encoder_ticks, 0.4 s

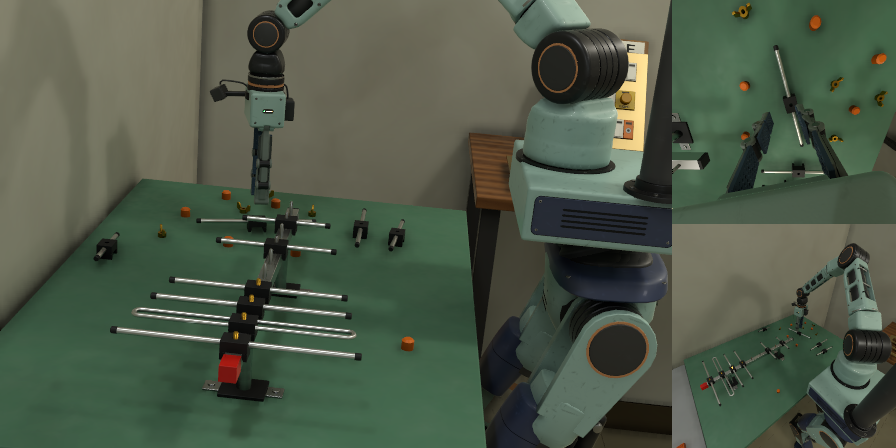R joints 44 52 30 92 -33 45 -16, 527 -215 86, 0 0 -100, 27 -96 0, 42. Torso joints 397. Base. Camera 274 1578 658, 6 -94 -33, -99 -9 8
2553,2637,2389,3097,1670,2563,1870,42,397,0,0,2048

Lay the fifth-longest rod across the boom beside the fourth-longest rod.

2560,2653,2385,3076,1659,2562,1855,42,398,0,0,2048
